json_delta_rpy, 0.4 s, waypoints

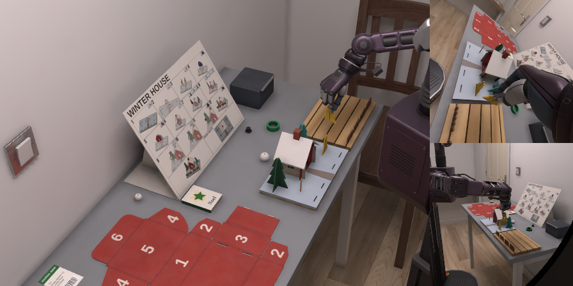R 453 -126 141, 0 6 -100, 7 100 6, 0, tips 13 32 105, 14 44 106, 5 37 60, -8 35 52, -18 33 48. Base. Camera -578 1000 1242, 64 -44 -63, -59 -80 -5

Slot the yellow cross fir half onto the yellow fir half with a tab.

{"arm": {"position": {"x": -27.7, "y": 38.4, "z": 9.8}, "rotation": {"roll": -0.3, "pitch": -0.3, "yaw": 21.4}, "thumb": {"thumb_x": 0.8, "thumb_y": 5.2, "thumb_z": -1.4}, "index": {"index_x": 0.8, "index_y": -5.4, "index_z": -1.8}, "middle": {"middle_x": 0.0, "middle_y": 0.0, "middle_z": 0.3}, "ring": {"ring_x": 0.0, "ring_y": 0.1, "ring_z": -0.1}, "little": {"little_x": 0.1, "little_y": 0.0, "little_z": -0.1}}}
